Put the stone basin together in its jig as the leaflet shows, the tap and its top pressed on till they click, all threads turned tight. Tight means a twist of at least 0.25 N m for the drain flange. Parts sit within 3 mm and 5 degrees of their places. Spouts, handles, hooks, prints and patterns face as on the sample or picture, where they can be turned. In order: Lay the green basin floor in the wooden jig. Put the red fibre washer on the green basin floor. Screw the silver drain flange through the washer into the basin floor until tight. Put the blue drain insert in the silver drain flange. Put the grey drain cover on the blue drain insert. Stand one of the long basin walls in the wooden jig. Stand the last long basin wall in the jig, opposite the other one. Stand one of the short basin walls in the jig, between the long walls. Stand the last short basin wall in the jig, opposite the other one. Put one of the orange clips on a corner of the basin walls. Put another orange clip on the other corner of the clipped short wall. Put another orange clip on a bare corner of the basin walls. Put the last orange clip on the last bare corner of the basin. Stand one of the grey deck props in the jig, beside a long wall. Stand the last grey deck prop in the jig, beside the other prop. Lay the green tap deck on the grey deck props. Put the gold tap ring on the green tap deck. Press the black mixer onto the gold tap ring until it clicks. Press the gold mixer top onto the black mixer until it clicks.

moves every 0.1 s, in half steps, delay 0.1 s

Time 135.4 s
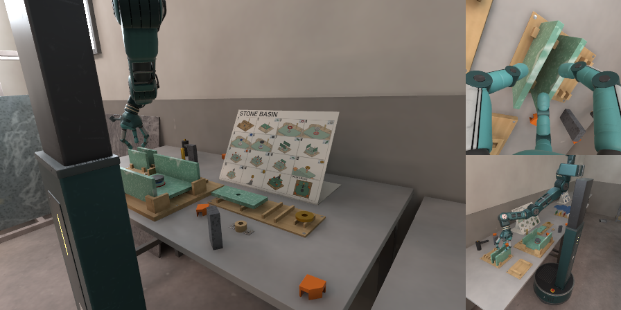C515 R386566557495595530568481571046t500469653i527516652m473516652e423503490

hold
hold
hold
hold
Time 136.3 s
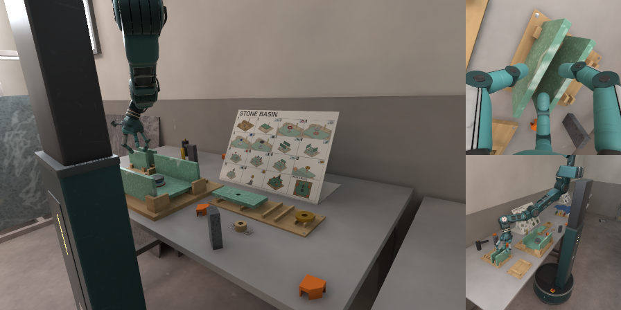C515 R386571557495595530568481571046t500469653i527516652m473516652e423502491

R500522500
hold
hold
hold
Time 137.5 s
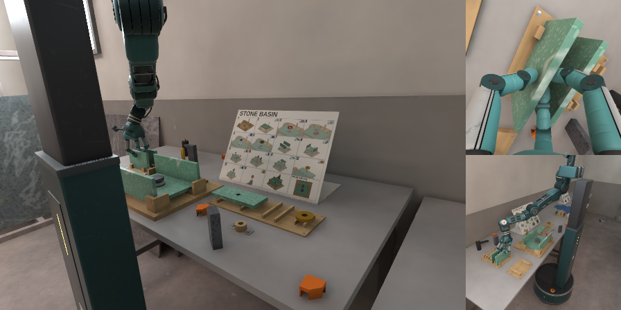C515 R386575557495595530568481571010t500482653i510506649m491505649e423500492

Rt500545461i461477453m539477453
R503498502t500546460i466480461m534480460
Rt500544463i467480462m534479461
Ri467479462m533479461
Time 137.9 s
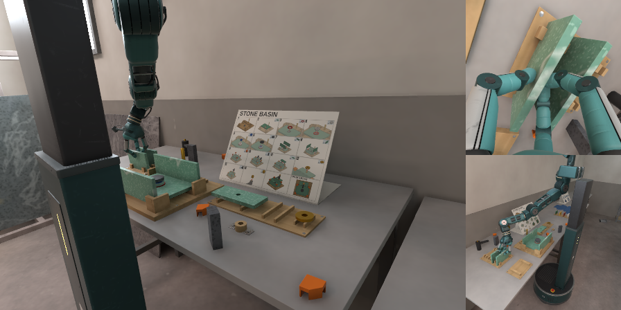C515 R386576557495595529568482571005t500481651i506503646m495503646e423501492

Rt500545463i467479463m533479462
R502486504i467479463m533478462
R501466506t500545462i468478463m533478462
R502442501502504501500t500546461i468478463m532478462
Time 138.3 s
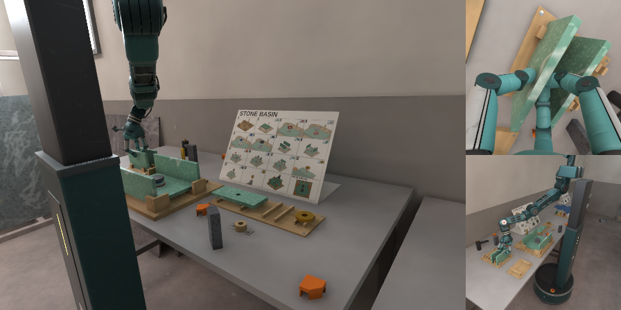C515 R386575557495596529568482571005t500481651i506503646m495503646e423501492

R503422490500510503500t500545462i468478463m532477462
R507426468498520503500t500546461i468477464m532477462
R505446441496532505500t500544465i464479456m536479455
R507468422495540506500
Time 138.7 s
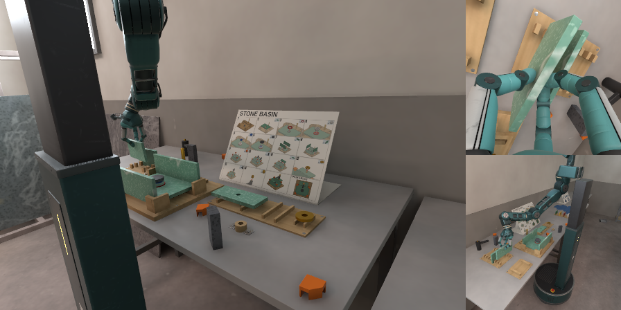C515 R387560551496596528578485561005t500481651i506503646m495503646e425513484

R511472410494552508500
R520468402493564510500m536479456
R527466395493574512500
R532464399496576512500
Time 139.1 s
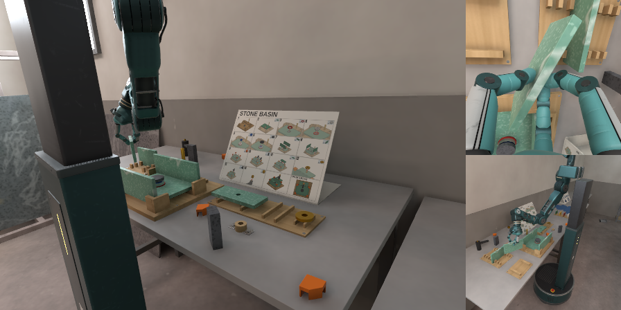C515 R390556533501597525595491530004t500481651i505503646m495503646e428525471

R535462401497578510500
R536460404498578509500
R537460410500576507500
R537458412498572506500
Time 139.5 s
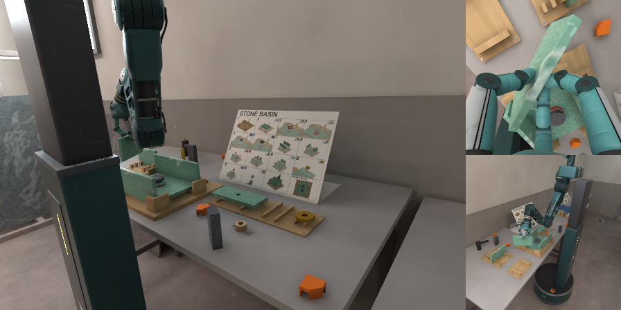C515 R399547510507598520595499469004t500481651i505503646m495503646e433537450

R534458420498562503500
R528462433499552502500
R519480452498538499500
R512504471498524499500
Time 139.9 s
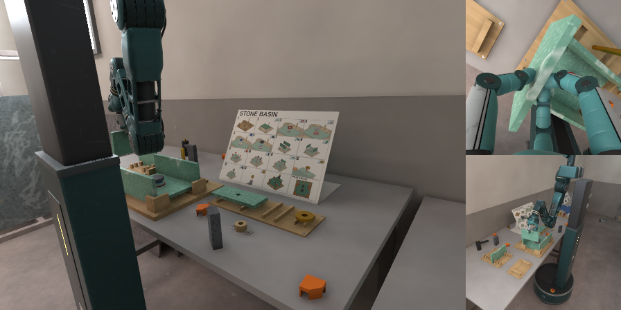C515 R405541497511598516578501438004t500481651i505503646m495503646e433538445

R507512488
hold
R500498500501500498500
hold
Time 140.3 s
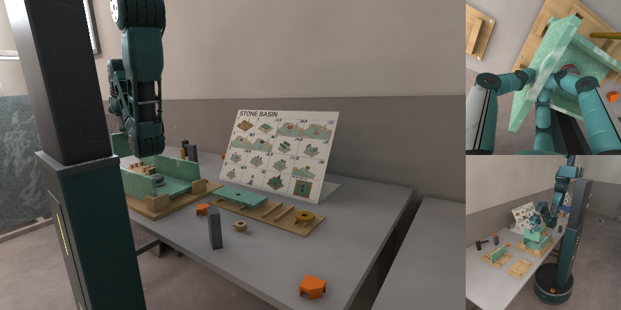C515 R406543494513598514574500432004t500481651i505503646m495503646e434539442

hold
hold
R499498502497502498500
R499498502495502496500
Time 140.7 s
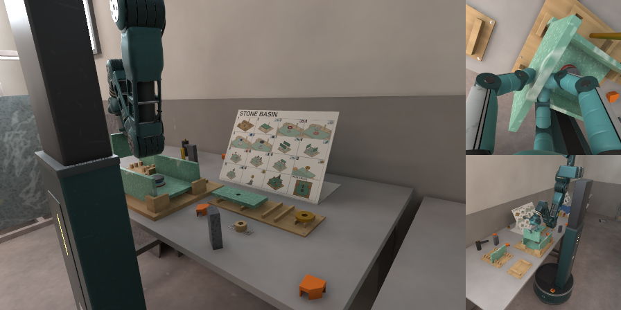C515 R406543494514598514573499432004t500481651i505503646m495503646e433539442

R499498502494502495500
R500500500494500495500
R500504500495500496500
R500508500
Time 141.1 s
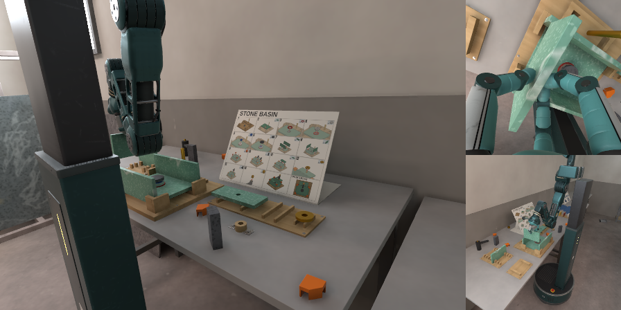C515 R406544494518598509573493432004t500481651i505503646m495503646e432538444

R501510498
R500510497
R498510499
R500510500
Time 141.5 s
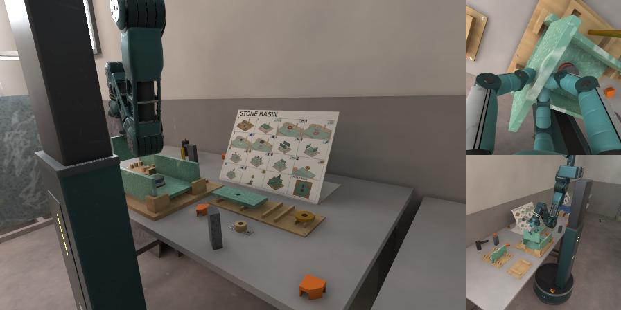C515 R406546494518598509573493432004t500481651i505503646m495503646e433539443

R503506502
R505502504
R502502501
R500506500503500500500
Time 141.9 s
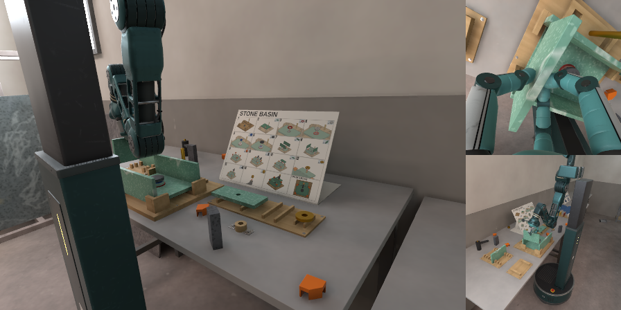C515 R406548495518598509573493432004t500481651i505503646m495503646e434539441

R498508496505500496500
R496510495505500496500
R496514495502500497500
R498516496502500497500
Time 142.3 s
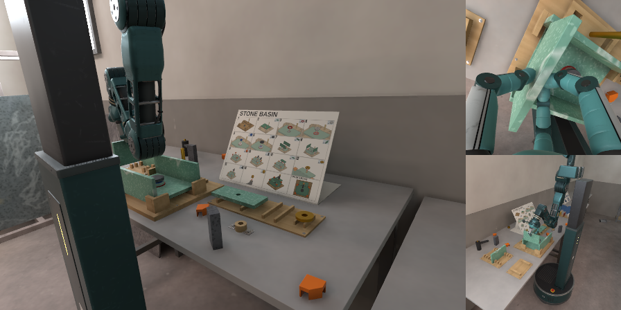C515 R406551494520597512573493432004t500481651i505503646m495503646e435540438

R500518497
R498522499502500501500
R498524499
R501526498
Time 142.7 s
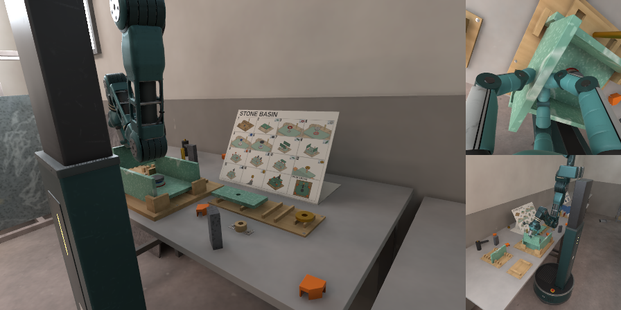C515 R405556494521597512573493432004t500481651i505503646m495503646e437541435

R501526498
R500526500
R500524500
R499522502503500502500
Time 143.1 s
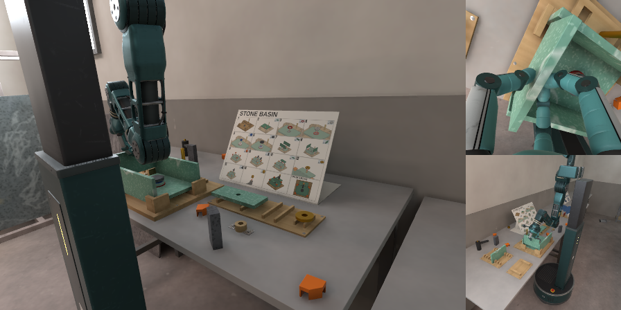C515 R406562494520597512573493432004t500481651i505503646m495503646e440542432

R499520502505500506500
R497516500508500509500
R498512499508500509500
R498512499
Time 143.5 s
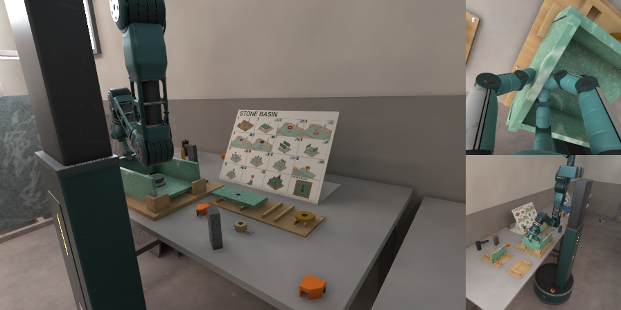C515 R405565494517597516573499431004t500481651i505503646m495503646e443542428

R499514502503500502500
R498514503
R498514503500500500500
R496514502498500499500
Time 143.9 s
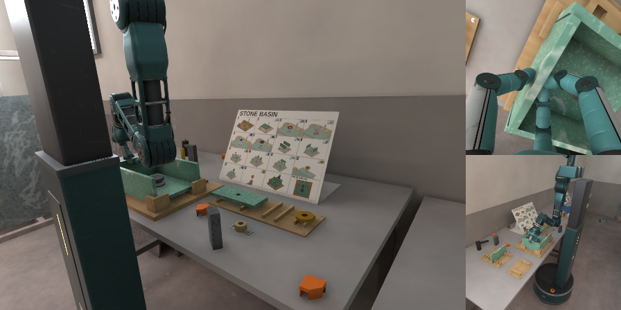C515 R405569494516597517573500431004t500481651i505503646m495503646e445542426

Ri465480457
R497502500500500500500
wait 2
Rt500526486i479488482m522487481
Rt500499500i499500500m501500500
Ri501500500m499500500
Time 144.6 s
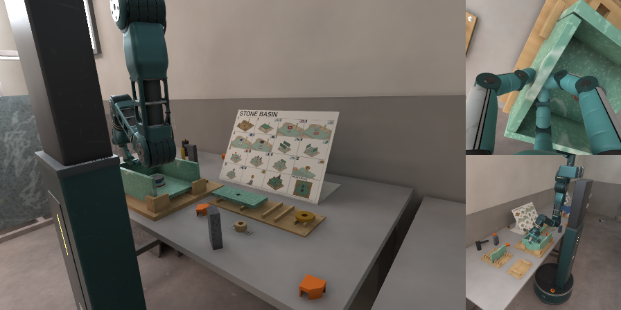C515 R405570494516597516573499432005t500480652i505503646m495503646e445542426

R500500500t500498500i501501500m499501500
Rt500499499i501500499m499501499
Rt500498499i501501499m499501499
Rt500495500i509505503m491505503
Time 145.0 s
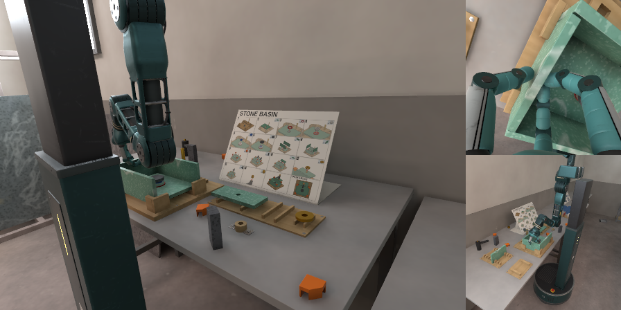C515 R405570495516597517573500431011t500477651i508505646m492504647e445542426

Rt500494501i511507505m488507505
Rt500497501i512507505m487507505
Rt500500501
Rt500502500i505503501
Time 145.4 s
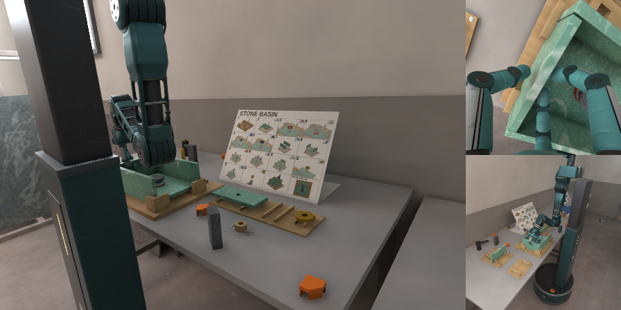C515 R405570495516597517573500431033t500472652i520511651m480512652e445542426

Rt500498500i506504501m494503501
Rt500497500
hold
hold
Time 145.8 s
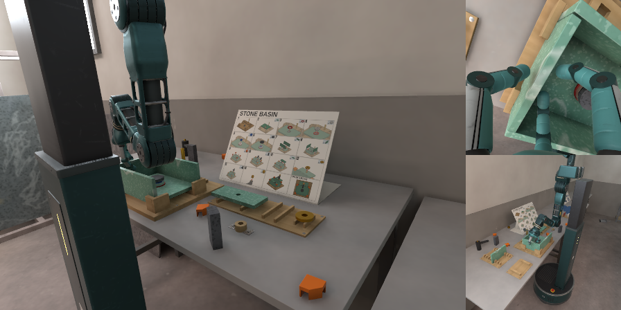C515 R405570495516597517573500431042t500470652i525514652m475514652e445542426

hold
hold
hold
hold
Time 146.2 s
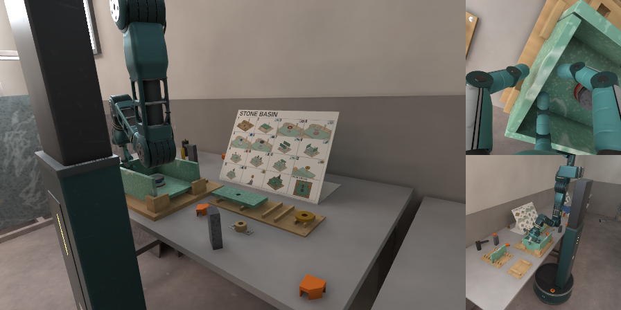C515 R405570495516597517573500431043t500470652i526515652m474515652e445542426

hold
hold
R500480500t500499500i502501500m498501500
R500462503
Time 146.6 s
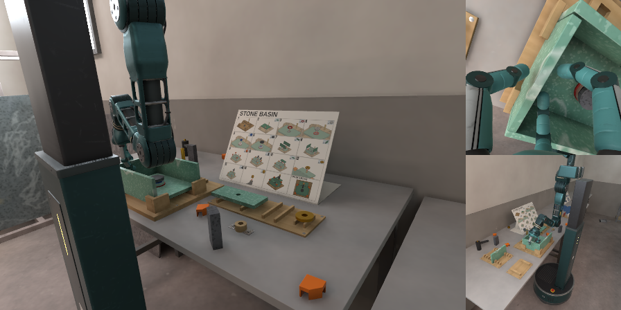C515 R405569494516597516573500431044t500470652i526515652m474515653e444542426

R498448519499496502500t500499500
R496444538498490503500
R492456567497482508500
R488474594496476509500
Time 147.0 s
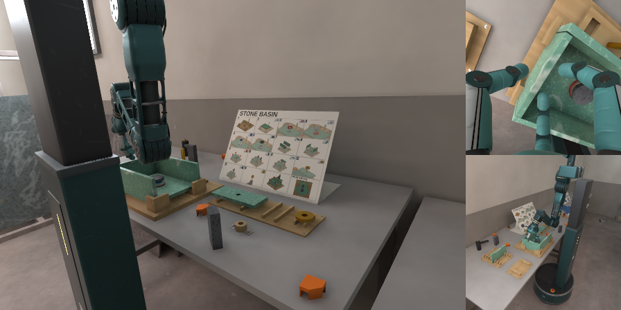C515 R404558502512598516577501437046t500469652i527516652m473516653e439541436

R487490609496474509500
R483500611497476510500
R483506608499476512500
R481510607500476510500
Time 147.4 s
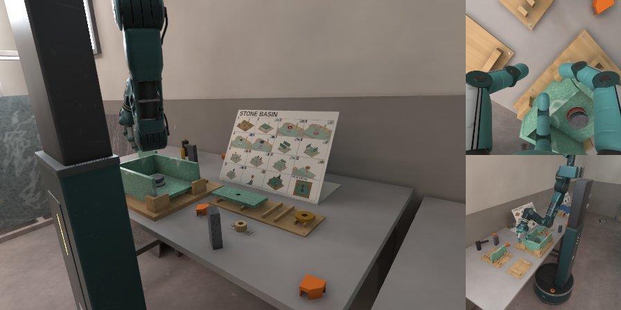C515 R400558525502599515587505452047t500469652i527516652m473516653e435535455

R481512607500476510500
R481514607501476511500
R481514604503478512500
R481514601501478511500
